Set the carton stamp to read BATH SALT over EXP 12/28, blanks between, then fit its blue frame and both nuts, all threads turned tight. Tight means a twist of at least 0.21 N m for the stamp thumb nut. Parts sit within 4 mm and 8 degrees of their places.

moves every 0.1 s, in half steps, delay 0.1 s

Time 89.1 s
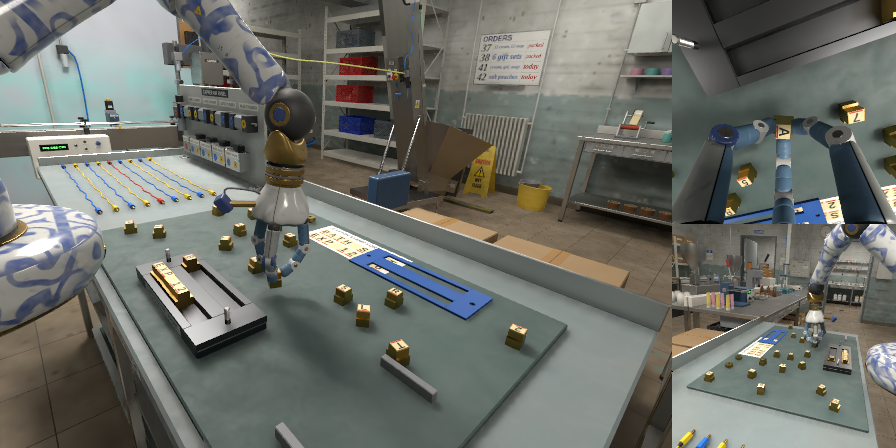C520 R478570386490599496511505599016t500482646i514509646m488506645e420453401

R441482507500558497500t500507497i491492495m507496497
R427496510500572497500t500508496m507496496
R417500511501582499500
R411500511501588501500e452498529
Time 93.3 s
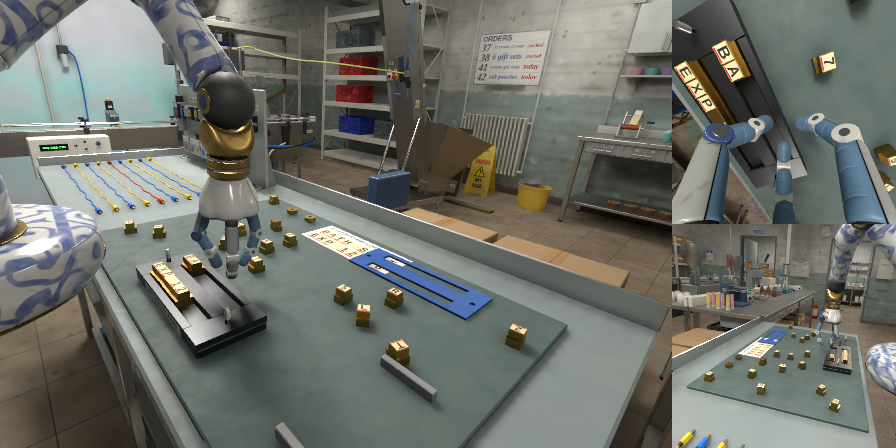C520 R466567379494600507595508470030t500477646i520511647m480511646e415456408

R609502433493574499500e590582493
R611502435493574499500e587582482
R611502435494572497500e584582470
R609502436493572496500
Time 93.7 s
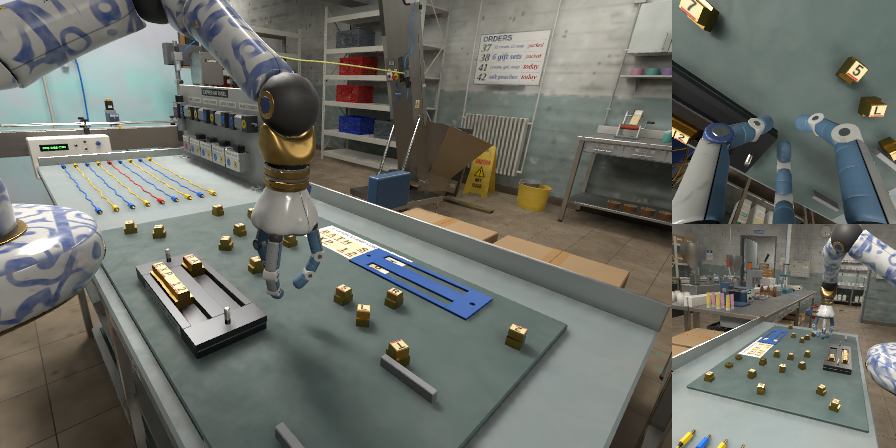C520 R490567366495600504567506426030t500477646i520511647m480511646e432470404

R608506438494572494500
R608510438496572496500
R598510442497566494500
R584510451497556494500e556572434
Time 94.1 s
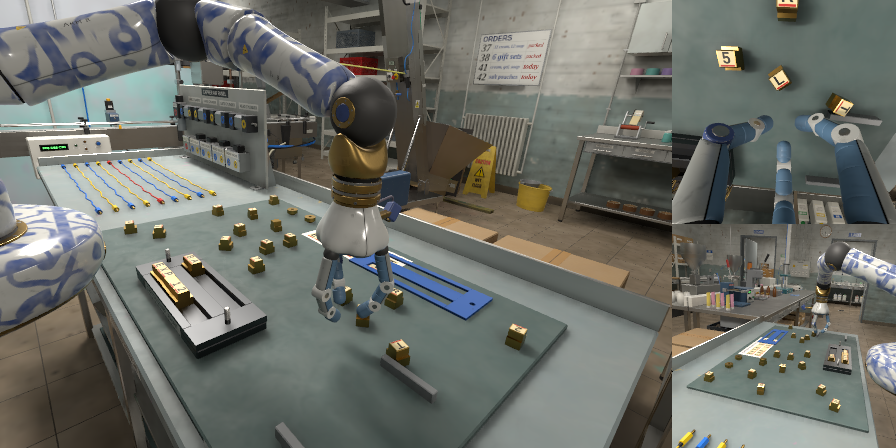C520 R512568353497600501521502402030t500477646i520511647m480511646e447483390

R560506467497540494500e537558450
R536504480499526496500e524546467
R515502490e512528481
hold
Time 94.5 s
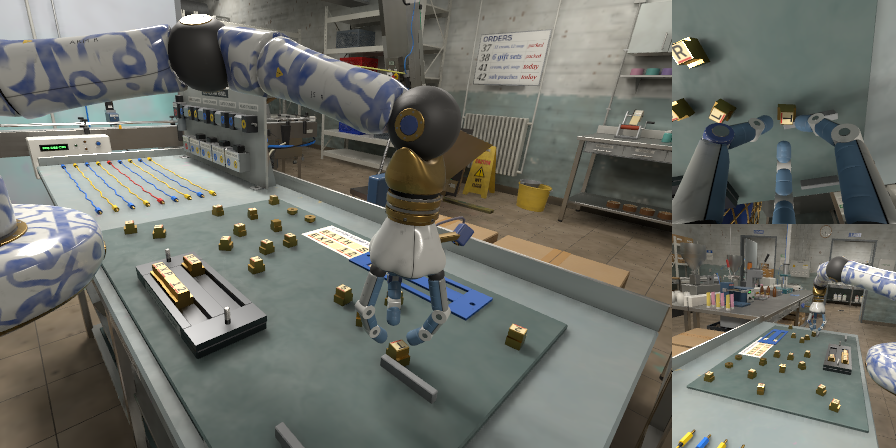C520 R524570347498600500495500400030t500477646i520511647m480511646e452490383

R499500499500500497500
hold
R499498499t500499500i501501500m499501500
R497492497
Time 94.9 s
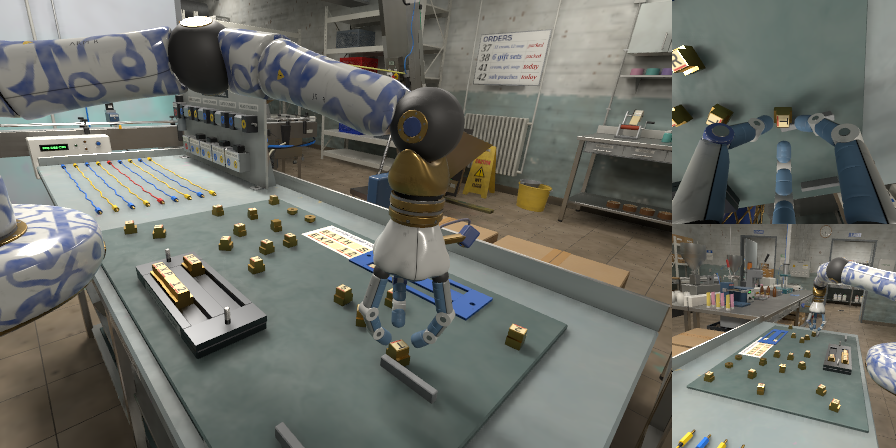C520 R524570347499600500495500400030t500477646i520511647m480511646e452489383

R496486499499504499500
R497488500494516500500
R497496503490534499500
R497500503483558497500
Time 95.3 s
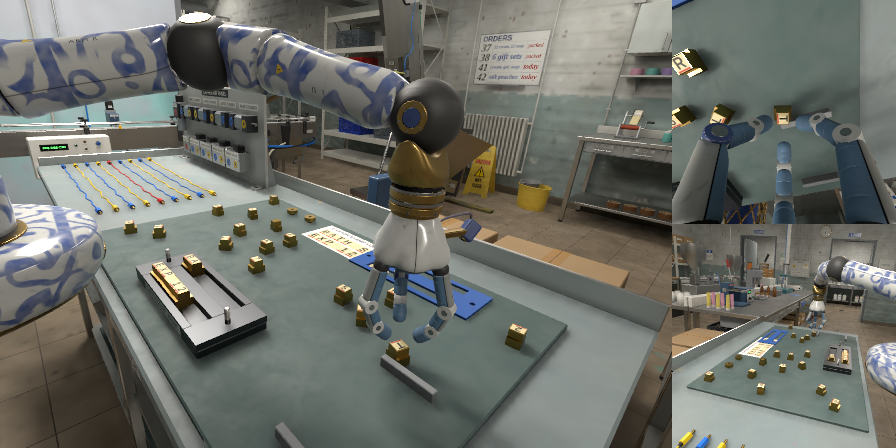C520 R525567347500600497487497401032t500476647i521512647m479512647e451489385

R496500507476578493500
R496502507470590488500e494556538
R496504507469596484500e495566534
R496506507467600476500e493568530
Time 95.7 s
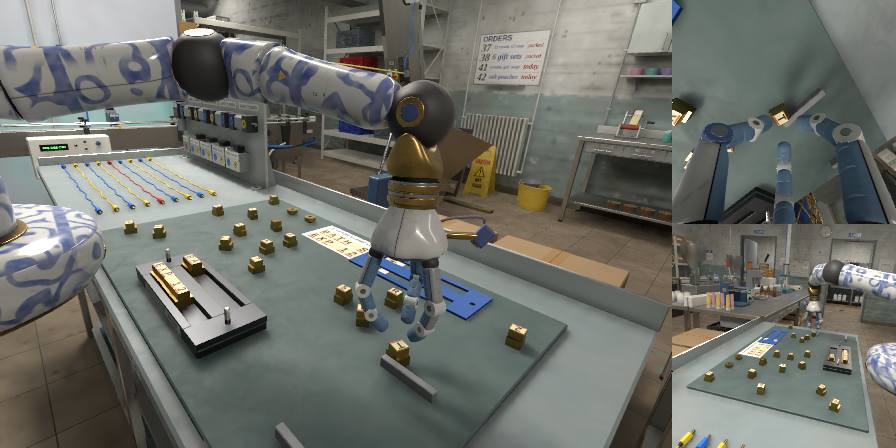C520 R524568348499598480435484425032t500476647i521512647m479512647e449496393

R497508506466596472500e495568520
R496510507468586469500
R496510507473574471500
R496506501481552476500
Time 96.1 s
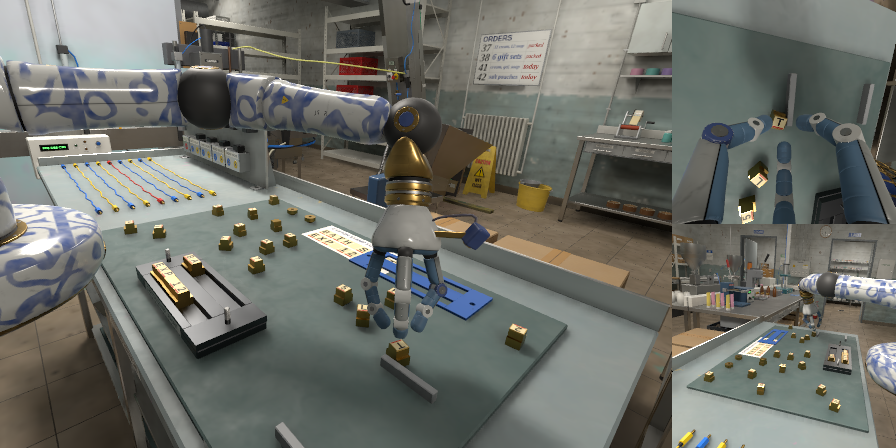C520 R524569349497591459402490484032t500476647i521512647m479512647e446506399

R497504500487534485500
R496502499
hold
R496500499501500499500
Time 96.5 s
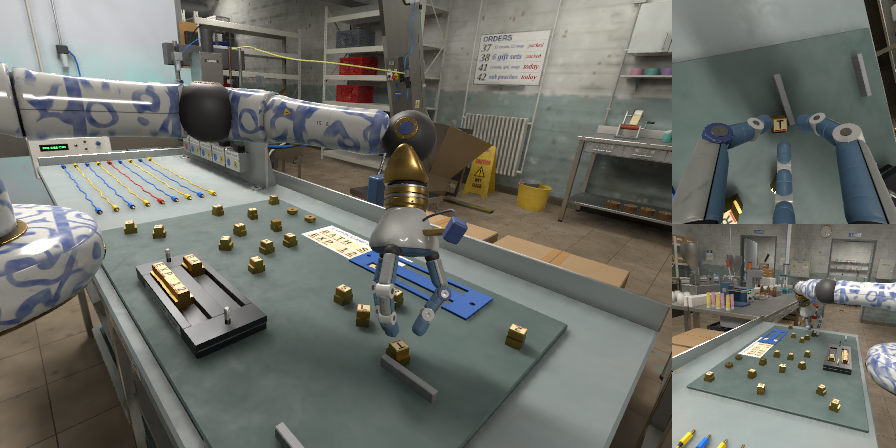C520 R524570349496588452400498506032t500476647i521512647m479512647e446509400

hold
hold
R494506497500500500500
R494512497
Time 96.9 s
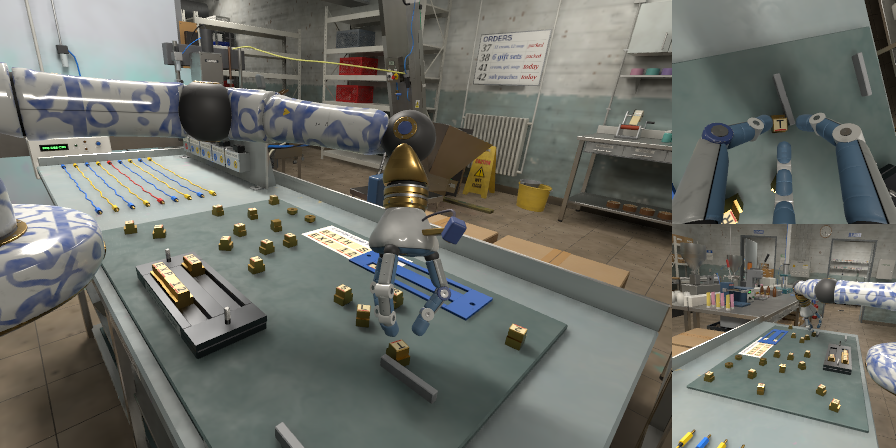C520 R524570349496588453400499506032t500476647i521512647m479512647e446509400

R496520499
R496526499500502500500
R494528497
R494526497t500503500i498498500m502499500
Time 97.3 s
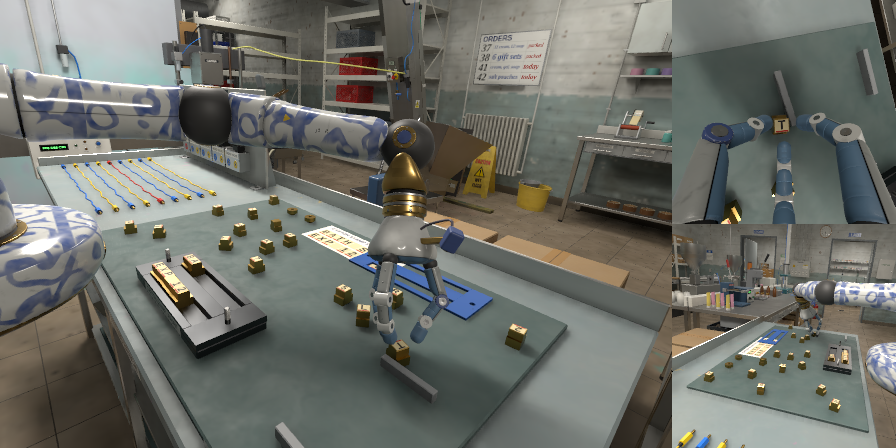C520 R524574349495588452400498507032t500476647i521512647m479512647e446511399

R496520499t500505500i496497500m504497500
R497512497
Rt500505500i495498500m504497500
R496502499t500499500i499500500m504498500
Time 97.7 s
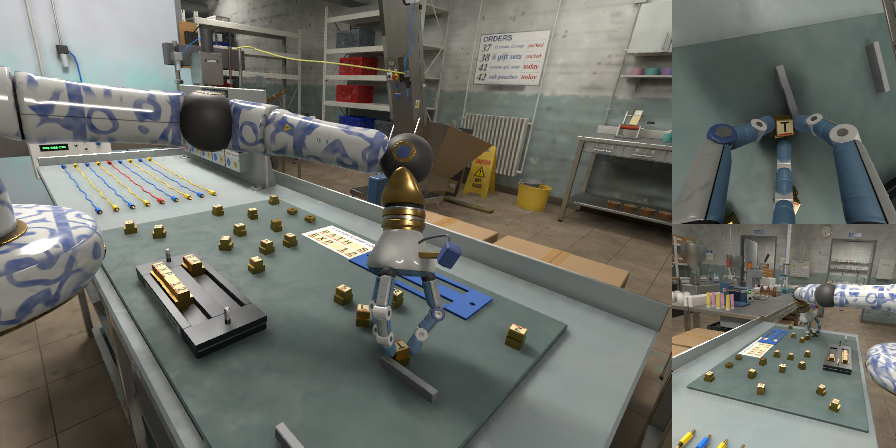C520 R524577349495588452400498507024t500481647i518510647m483510647e446512399

Rt500501500i499499499m502499500
Rt500504498i495496497m504498498
Rt500508497i490494495m507496496
Rt500507497i491494496
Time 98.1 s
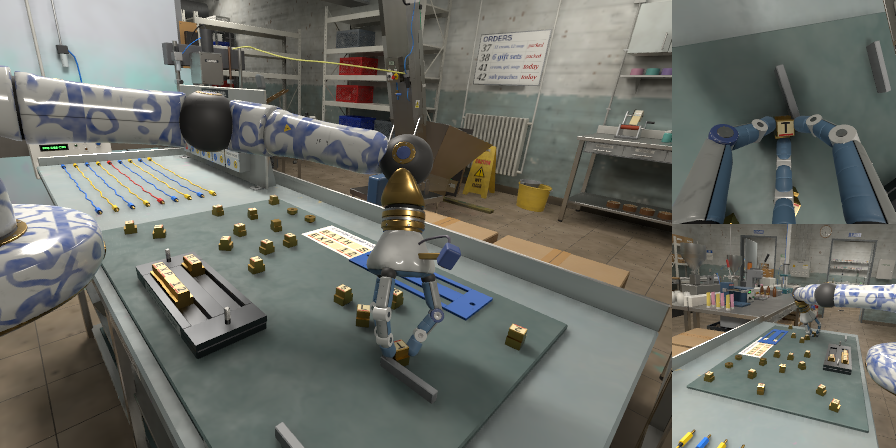C520 R524578349495588453400498507020t500481646i517510646m486508646e446512399

R496490499i493495497m505497498
R496474499m504498498
R490456502500498500500e500492497
R480440509501494499500i494494497e492486514
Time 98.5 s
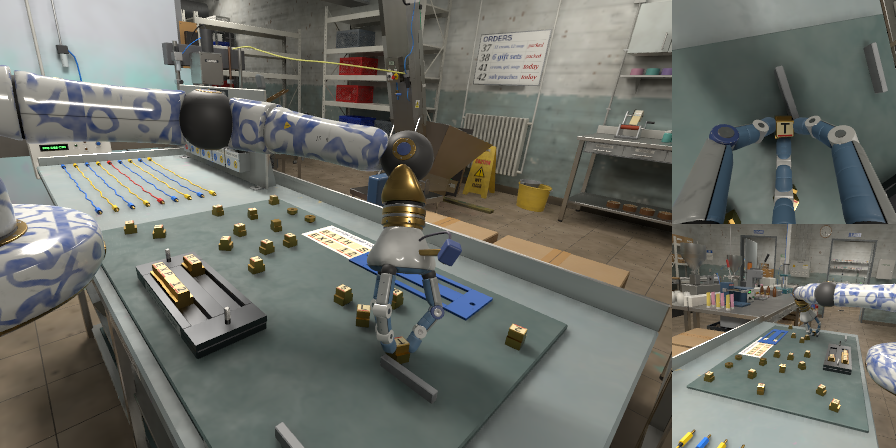C520 R524574349495588453400498507018t500482646i515510646m487507645e446510400

R461444526503488500500t500507497i493494496m505497497
R437466545503480500500t500508497i492493496m506497497
R415490562501472499500t500509496i491492495m507496496
R399498572500468497500
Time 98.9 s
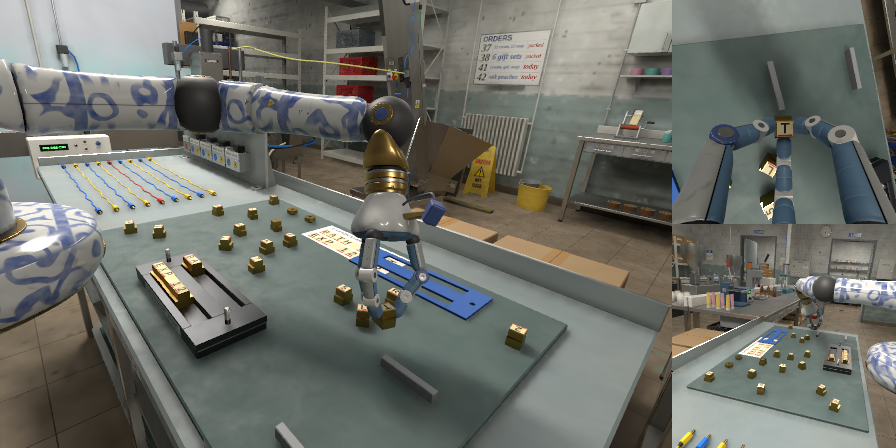C520 R515565356501589454400499496018t500482646i515510646m487507645e433505416

R391500578501466499500m506496497e378496591
R388500581500464500500e371502578
R394500578499466499500
R405502569497470497500
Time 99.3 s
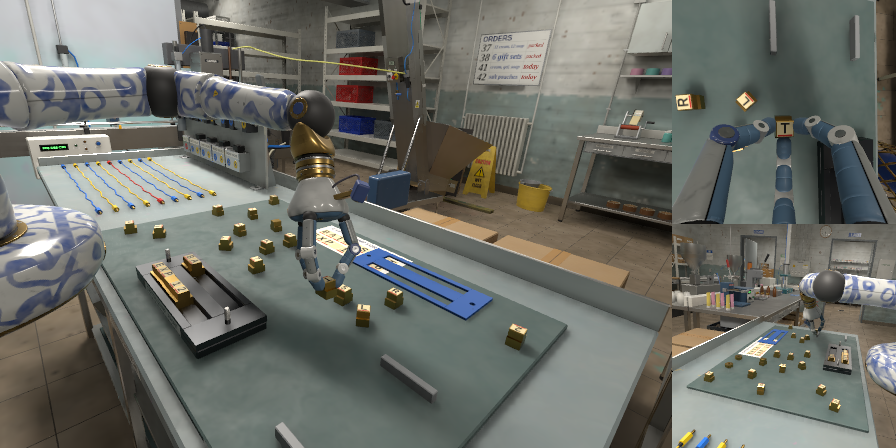C520 R493565372515589457404502471017t500482646i515510646m488507645e404501434

R426518551499476499500
R450540535497484500500e448528514
R473552519499492501500e480540506
R490550507e504542501
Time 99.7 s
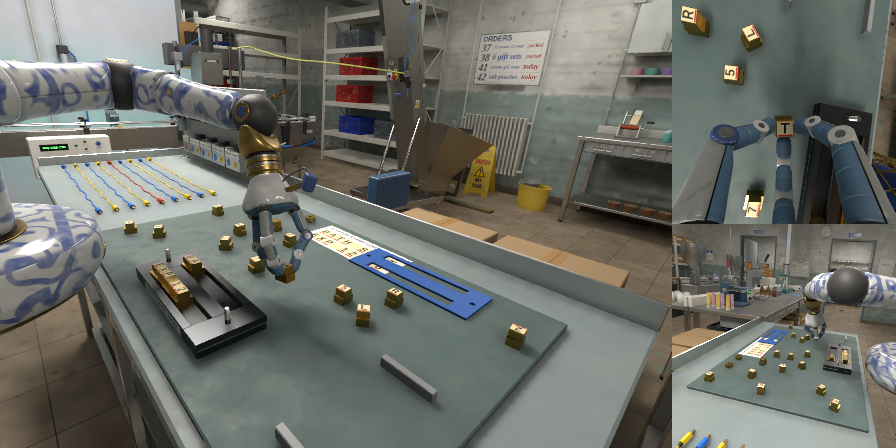C520 R480570382523588458410503456017t500482646i515510646m488507645e389503438

R496538499e514532500
R497524497i492491495
R499512499t500504498i496495498m503498499
R499502499t500501500i499500500m500500501
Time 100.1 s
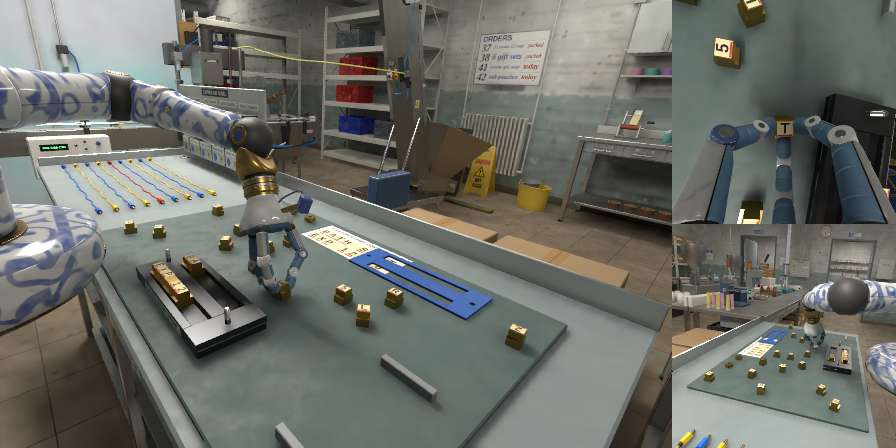C520 R479577382522588458410502456017t500482646i516510646m488507645e389507438

Rt500499500i501501500m499501500
Rt500499500i501501500m499501500
Rt500498499i502501499m498501499
Rt500497500i502501500m497501500
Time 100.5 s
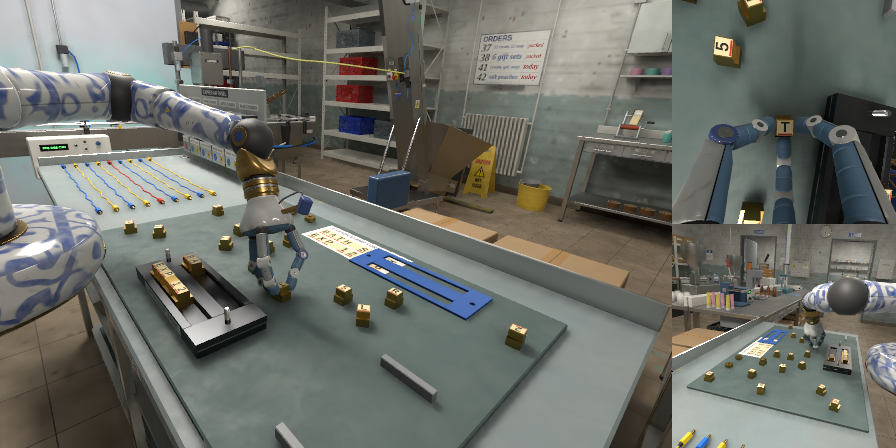C520 R479577382522588458410502456021t500481647i517511646m487508645e389506438

Rt500497500i503501500m497502500
hold
Ri501500500m498502500
R499492499i500499500m498501501
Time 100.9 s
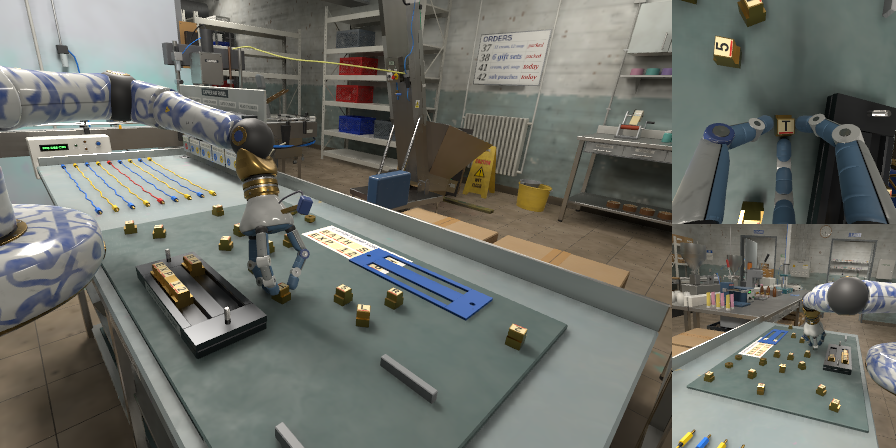C520 R479577382522588458410502456027t500477646i520513646m484510645e389506438

R499476499m497501501
R497466497500492503500m498501501
R499466496502482510500m498501501
R498478493505464518500e535466490
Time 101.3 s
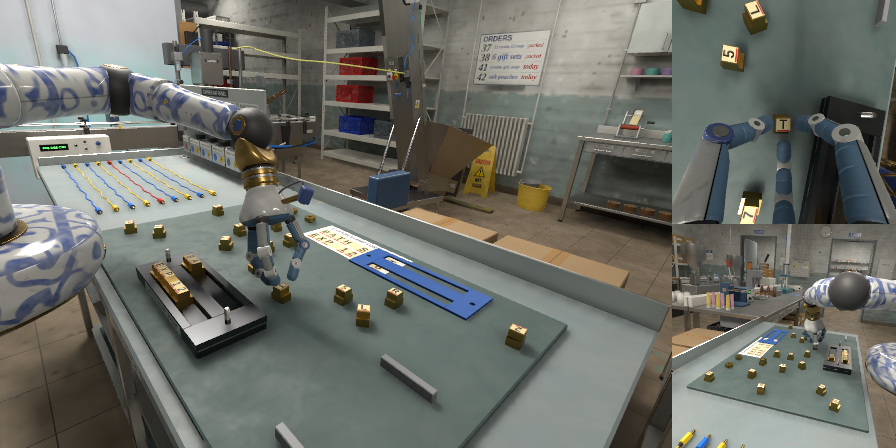C520 R479571383522589460413500451029t500477646i520512646m481511646e389501438

R500490492508442530500e549452484
R500498489510422535500e560436475
R500500489515408537500e570428465
R501500487517400534500e577428455
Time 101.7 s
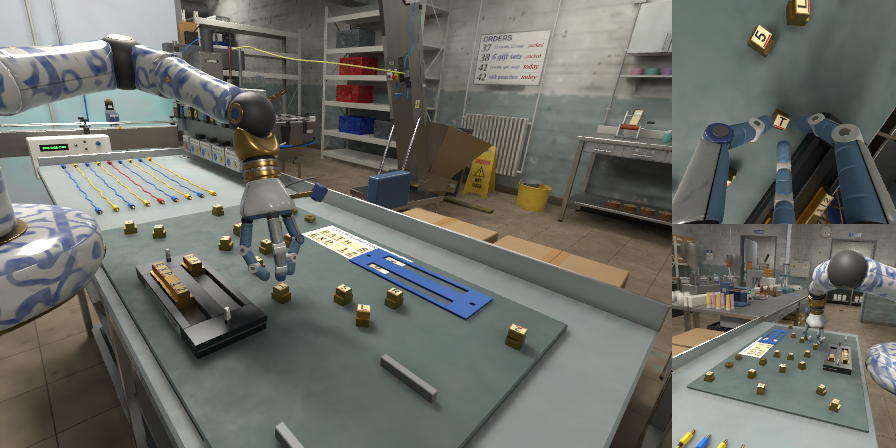C520 R480570382517596477450488414029t500477646i520512646m480511647e398486433

R501500487519394529500e581436448
R501500490520398522500e578452445
R501500490520408514500e567462448
R500500492517428508500e555480458
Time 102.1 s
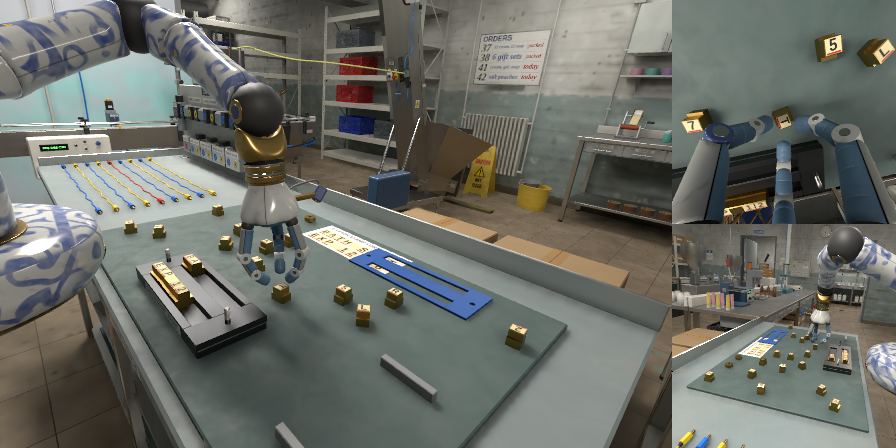C520 R480570381509600501520499402029t500477646i520512646m480511647e412472422

R498500493513452504500
R499502496507472501500
hold
hold
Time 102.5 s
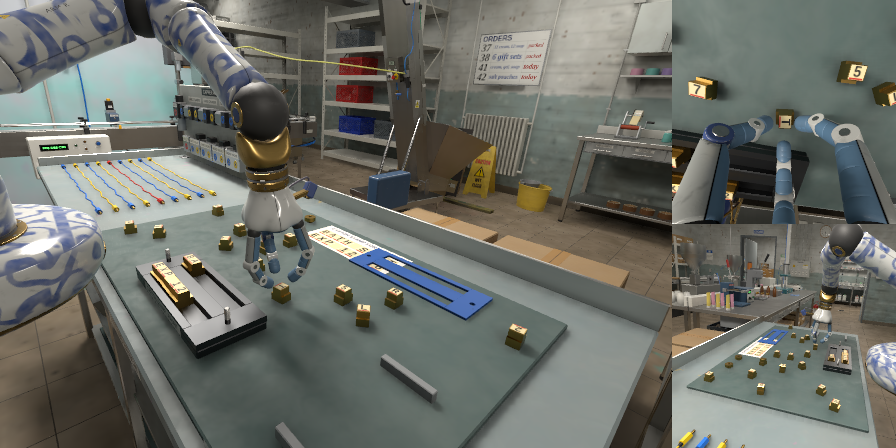C520 R480570380506599509543505410029t500477646i520512646m480511647e417469417

hold
R499510496500504500500
R500520494500508500500
R499526496
R499526499t500502500i498499500m503499500
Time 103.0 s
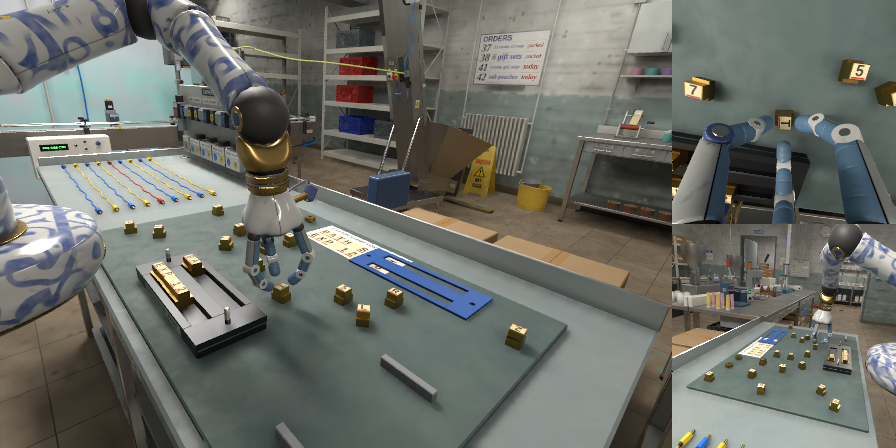C520 R480572380506599508540505408029t500477646i520512646m480511647e418471417

R497520497t500505500i497498500m505498500
R499512499i497498500m505497500
R499506499t500505500i496498500m505497500
Rt500504500i496498500
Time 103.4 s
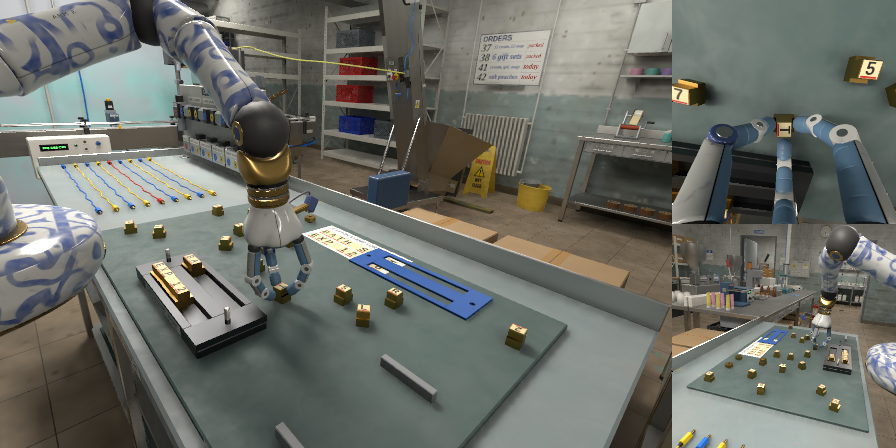C520 R480576380506599508540505408021t500482647i517510646m485509647e419472417

Rt500499500i499499500
Rt500503498i497497498m504498498
R497498497t500507497i493495496m507496496
R497484497t500510496i490494495m510494494
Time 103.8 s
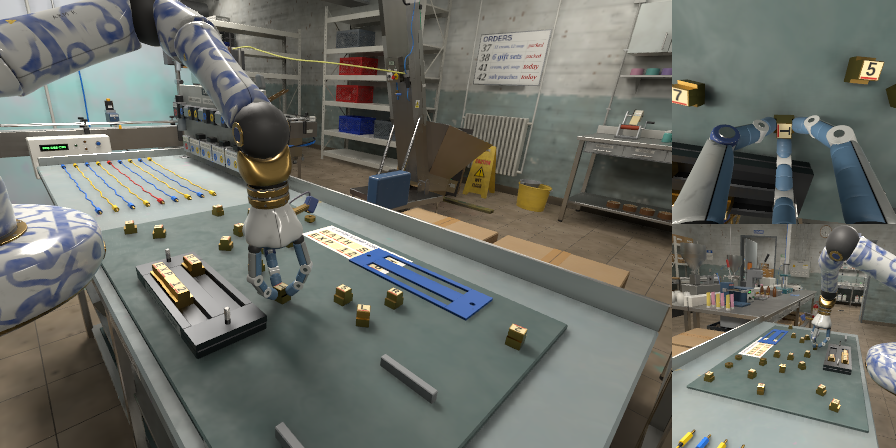C520 R480576380506599508540505408017t500482646i515509646m488507646e419472417

R497466497i491494495m508495495e494502506
R490450499500492500500t500506497i493494496m506496497e485494507
R480442503499480501500t500505498i494494497m504497498
R462458508497458500500t500506497i493494496m505496497
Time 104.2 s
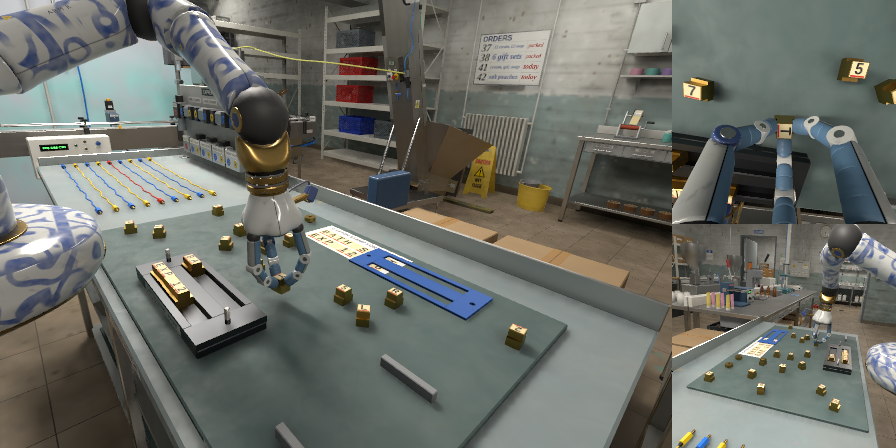C520 R479568380506599508543505410015t500484646i515509646m489506645e414467417

R445482511497438500500t500507496i492493495m506496496
R430496515496420501500t500508496i491493495m507495496e465480505
R420500517497408503500m507496496e462480505
R415502518499402501500i492493495e460476501
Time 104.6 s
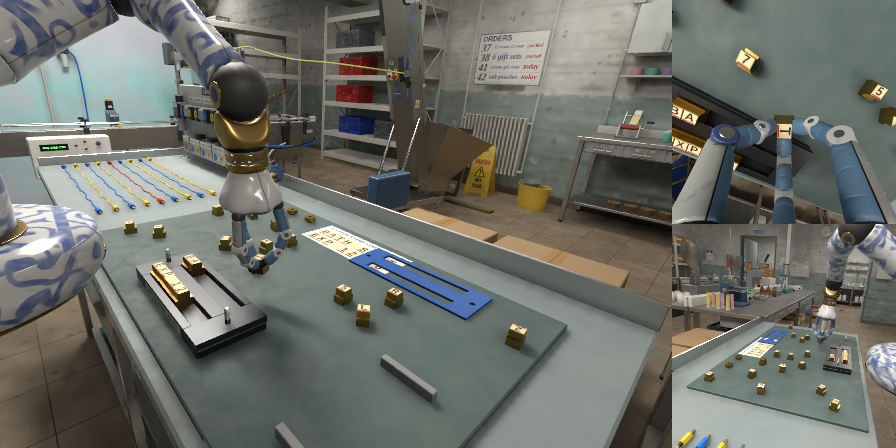C520 R470564383503600508574503433014t500484646i514509646m490506645e408460417

R417502517501404501500e463472495
R424500515501414501500e467476493
R435500512501426501500e473482493
R453500511501446501500
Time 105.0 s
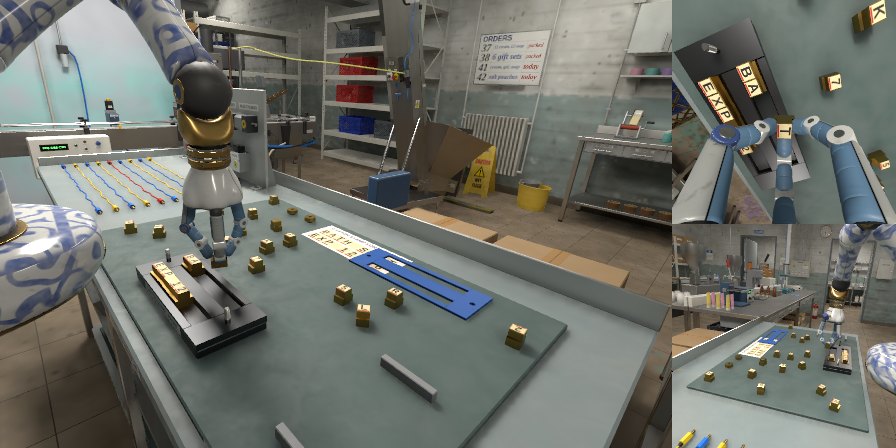C520 R451564387497600508600503500014t500484646i514509646m490506645e395450413

R470500505501466501500
R484500502501484501500
hold
hold
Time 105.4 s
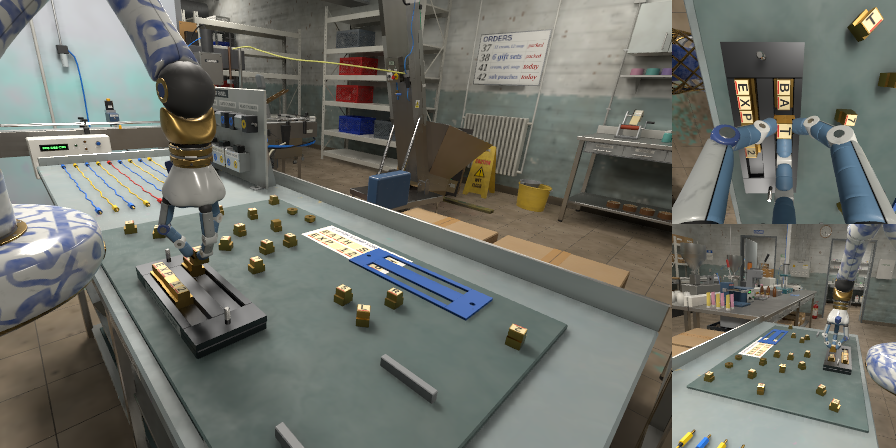C520 R446564388494599508597504522014t500484646i514509646m490506645e393447411

R500500497499500501500
hold
R499500499500500500500
R497502497
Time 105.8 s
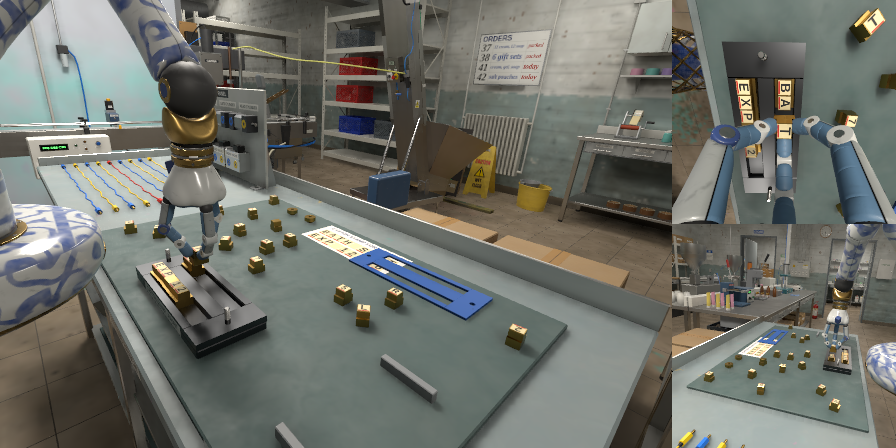C520 R446564388493600507597505522014t500484646i514509646m490506645e393448411

R497508497503498500500i492492495m506496497
R500516497504496501500
R500522497
R497524497
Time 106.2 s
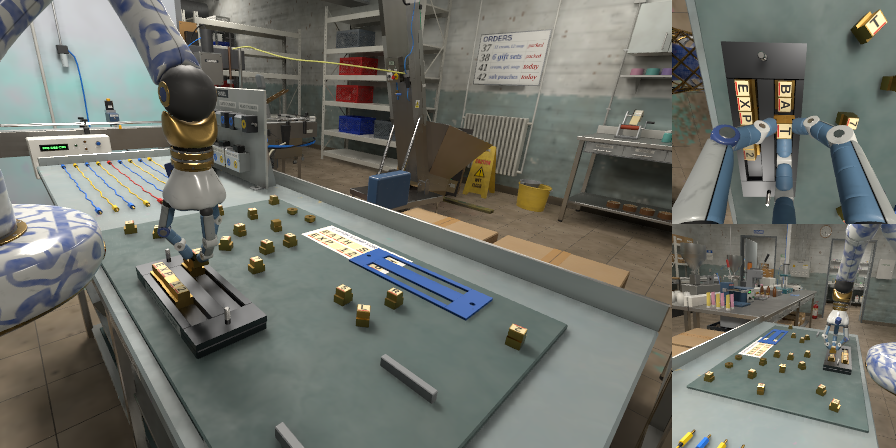C520 R446566388492599509597505524014t500484646i515509646m490506645e397449411

R496524499500500500500
R497522500
R499518499
R497512500
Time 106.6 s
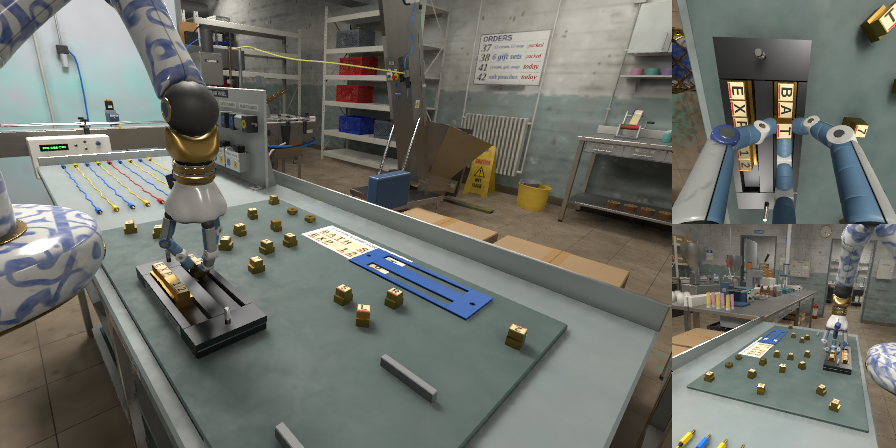C520 R446571388492599509597505524014t500484646i515509646m490506645e400451412

R496508499
R496504499t500506498i494494497m504497498
Rt500502499i498498499m501499499
R499500499t500499500i501500500m499500500
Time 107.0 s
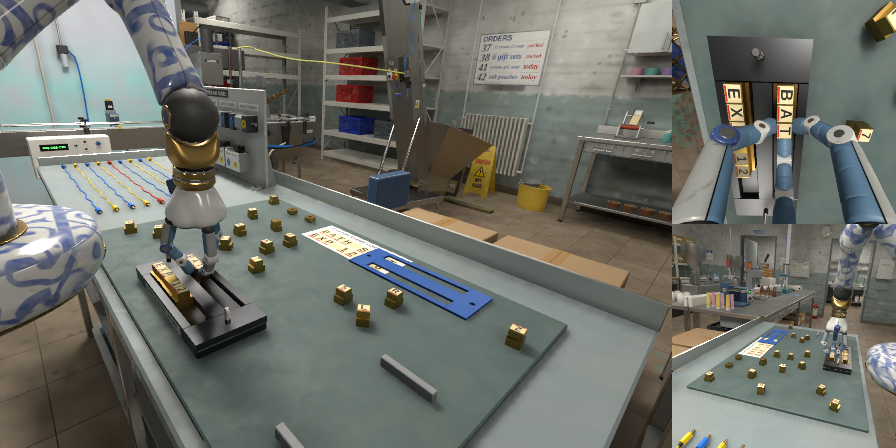C520 R445572388492599509597505524015t500483646i515509646m489506645e400451413

Rt500499500i501501500m499501500
Rt500498500i502501500m498501500
Rt500498500i502501500m498501500
Rt500496500i503501500m497502500
Rt500498500m495503500
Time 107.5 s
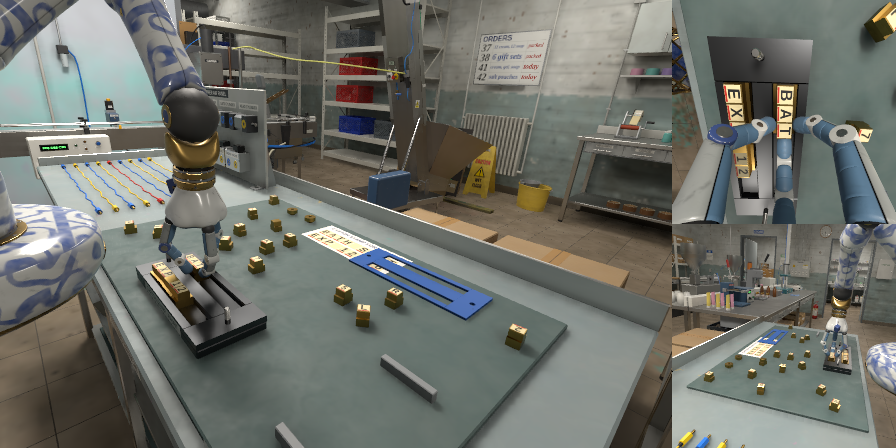C520 R445572389492599509597505524022t500480646i518511646m487508645e400451413

R499498496t500498500m494503501e503520517
R497484497
R497468500500498500500t500499500
R493464507500488497500
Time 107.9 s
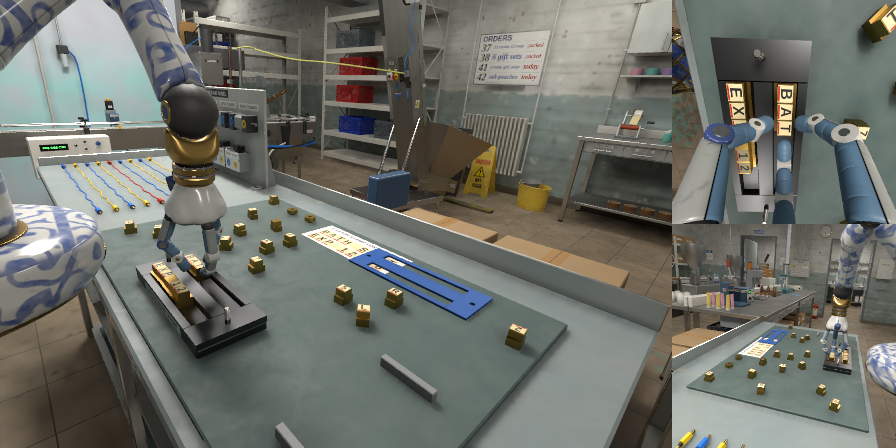C520 R445569389492599509597505525028t500478646i519511646m481511646e397450412

R488468521500474497500m499501500
R477482541500452494500
R466494559500430492500e453496511
R450500571498414490500e445496511
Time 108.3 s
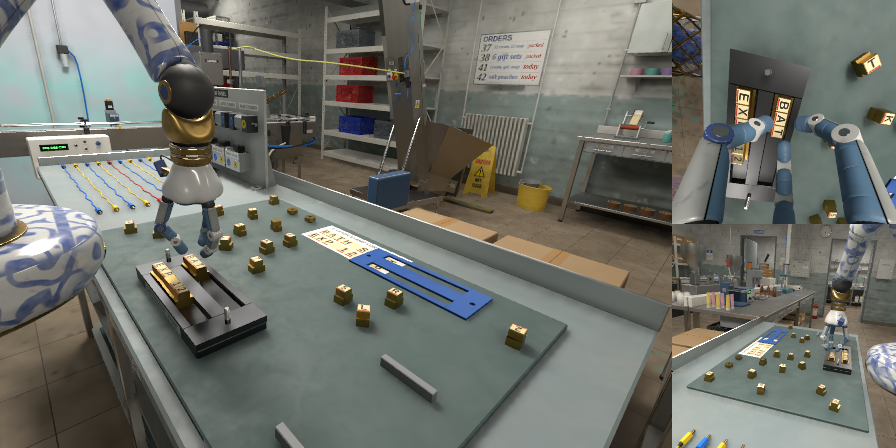C520 R441565396494600507584502554029t500478646i519511646m481511646e387444410

R438500579498406490500e442496505
R429500579500402492500e442494499
R425500575498402493500e446498498
R418500571498402493500e449500495
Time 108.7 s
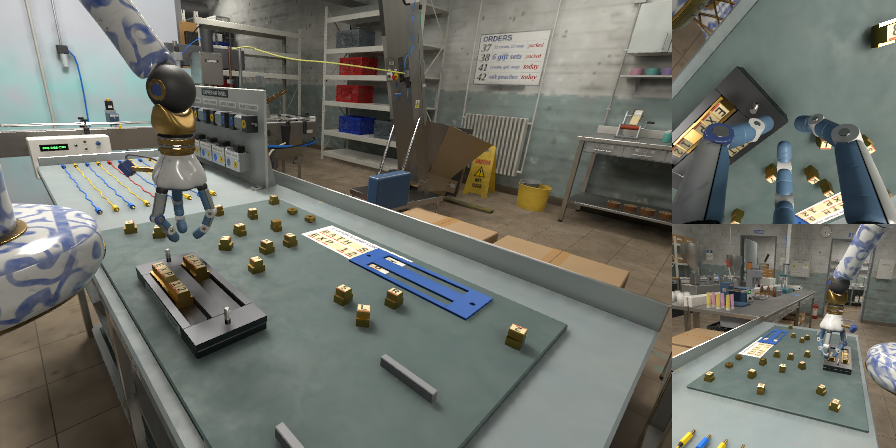C520 R427565413497600502530499595029t500478646i519511646m481512646e373440406

R412500565497402494500e453500496
R409500557496402496500e459502496
R410500549494402497500e463504498
R412502545493402499500e469508503
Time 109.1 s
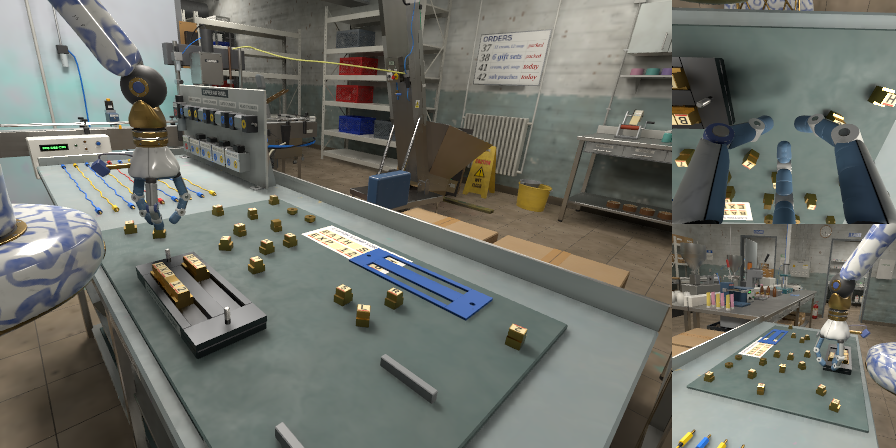C520 R409565425500600498460502592029t500478646i519511646m481512646e361437400

R413504547494402500500e473512510
R419510555493402502500e476522524
R423516559493404502500e481530537
R432518559493412502500
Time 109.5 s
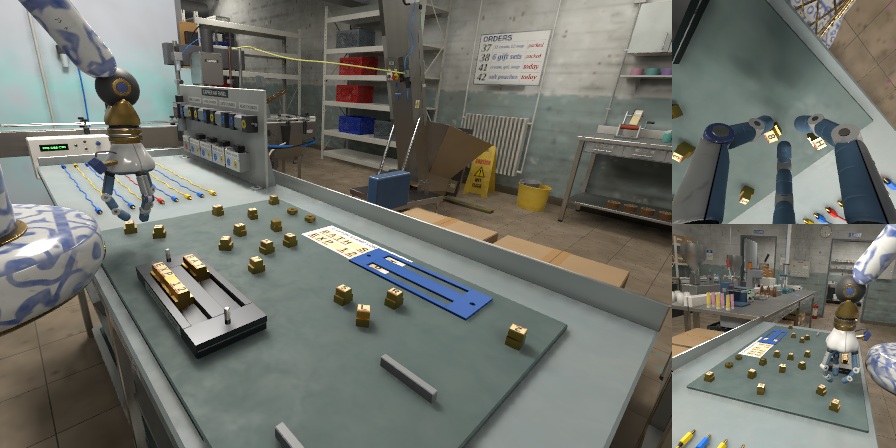C520 R393567436504600494410506543029t500478646i519511646m481512646e354439400

R440518550493424502500
R457514536494446503500
R473510522497468503500
R487504507499484501500
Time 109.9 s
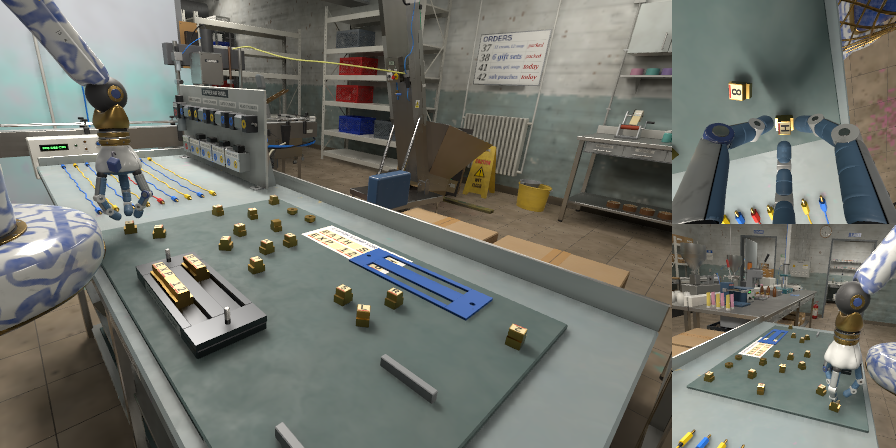C520 R383570444505599491400506502029t500478646i519511646m481512646e351443404

hold
R497500497
hold
R499502499
R499508501500502500500
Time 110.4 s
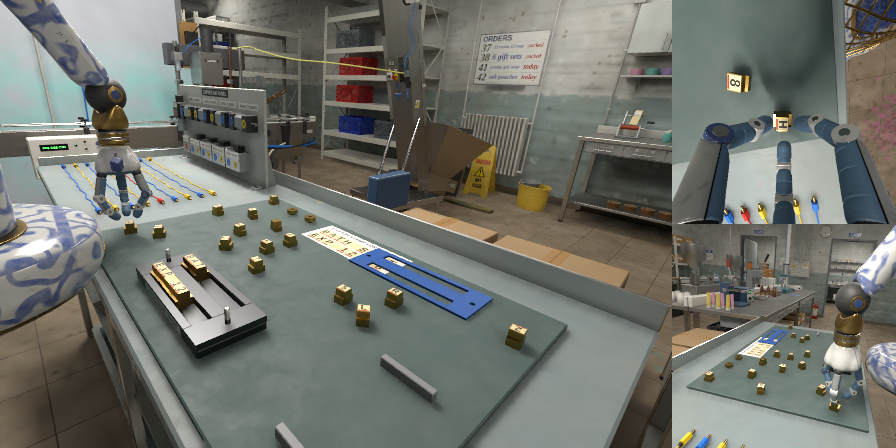C520 R383570444505599491400505500029t500478646i519511646m481512646e351443404

R499518504501504501500
R499524504
R499524501t500502500i499499500m501499500e506528534
R497518497t500504500i497498500m503498500e505526530
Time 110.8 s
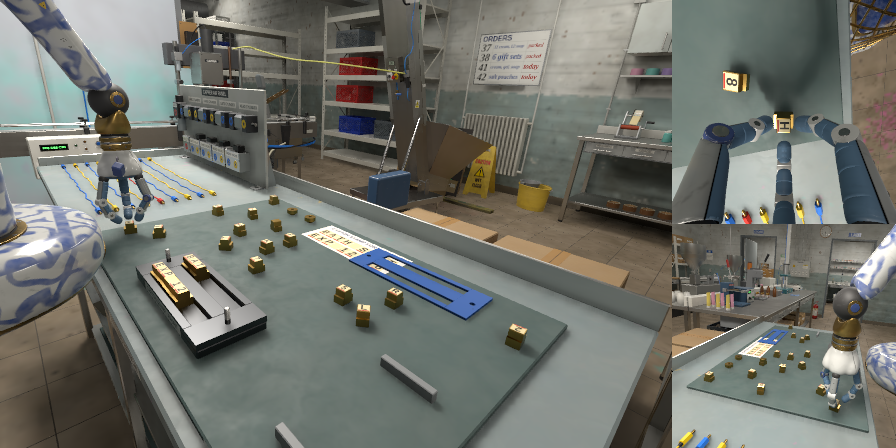C520 R383574445504599491400505502029t500478646i519511646m481512646e351446407

R496512499t500504500e509520525
R499506499t500504500i497498500m503498500e513514521
Rt500504500i497498500m503498500e512512520
Rt500499500i501500500m503498500
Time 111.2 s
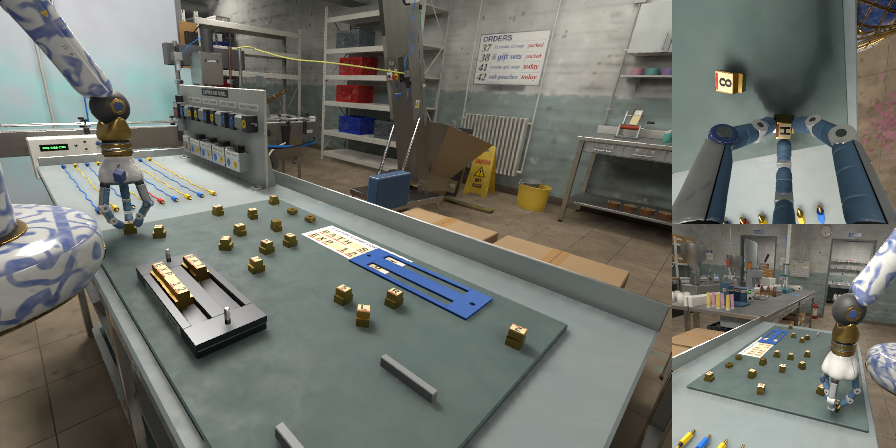C520 R383576445504600491400505501021t500482646i516510646m484510646e351447408

Rt500501500i500499500m500500501
R497498497t500504498i495497498m503498498
R497484497t500508497i491495496m507496496
R499466496501502499500t500509496i489493494m509495494
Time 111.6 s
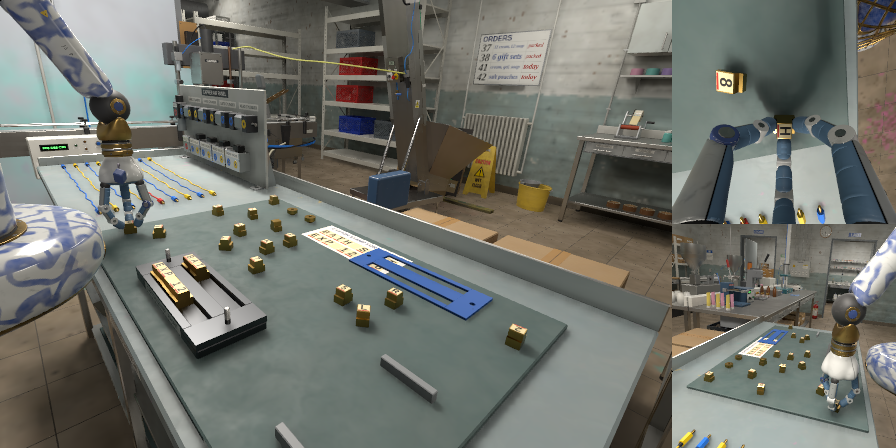C520 R383575445504600491400505501018t500483646i515510646m486508646e351446408

R506444491501508499500i491493495m507496497
R514432483501520499500t500507497i492493496m504498498
R532448467503542497500i492492495m505497498
R547472451506564497500t500508496i491492495m506497497
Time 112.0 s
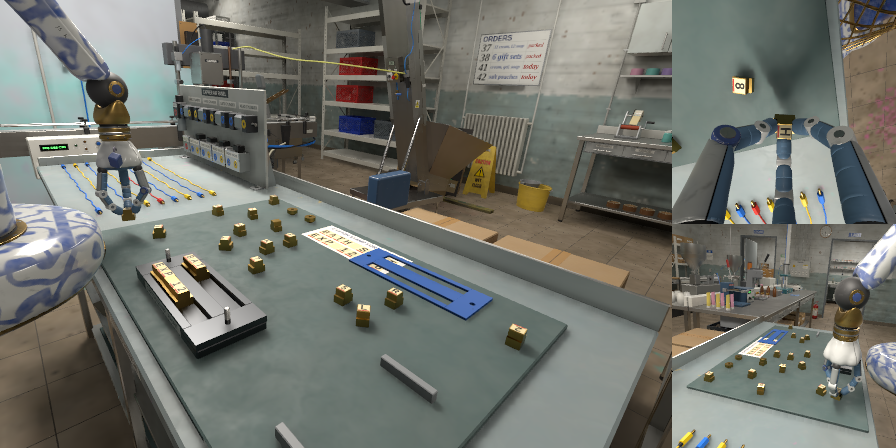C520 R385564443504600492401505512015t500484646i514510646m489507644e352438398

R564490437507582498500e527496507
R574496432507594498500i491492495e529502517
R584500439507600498500e536512532
R591500449507602498500
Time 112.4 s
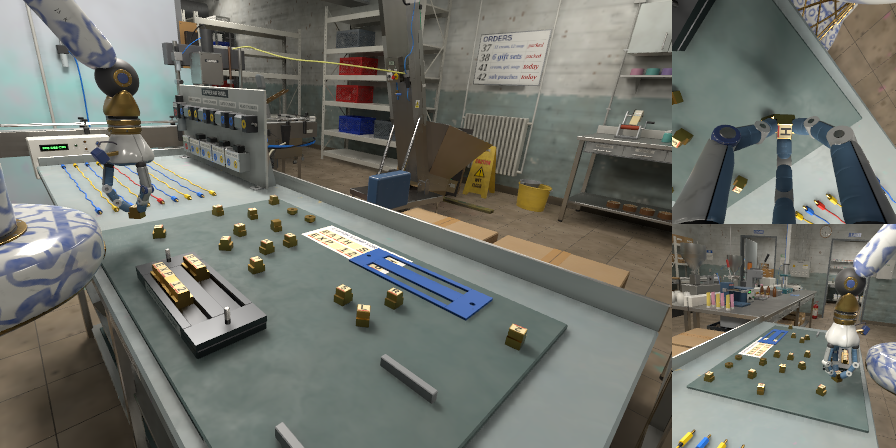C520 R399562431501600495425504566015t500484646i514510646m489507644e358436397

R595500450504600499500
R597498443503600500500e553530557
R595500434503600503500e560532558
R592500425503600503500e569534556
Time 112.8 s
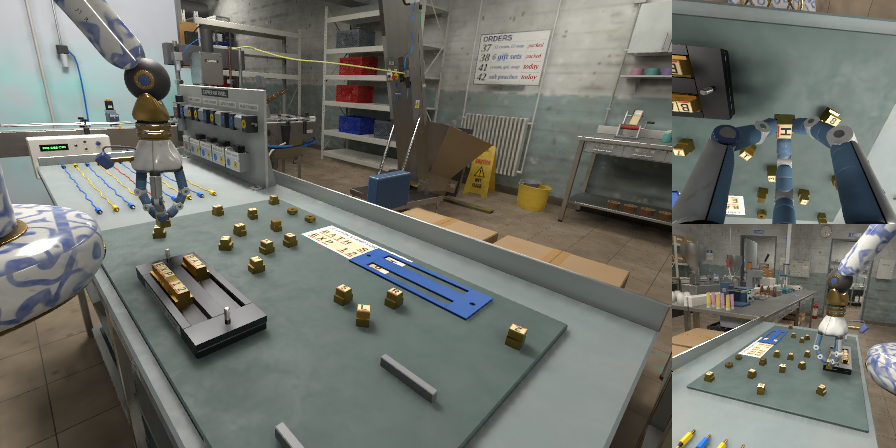C520 R420562421498600499489501599015t500484646i514510646m489507644e367438403

R588500415503600503500t500508497i491491495e577538553
R579502410501598504500e583540550
R569504406500598506500e590544545
R562508404500598506500e593548540
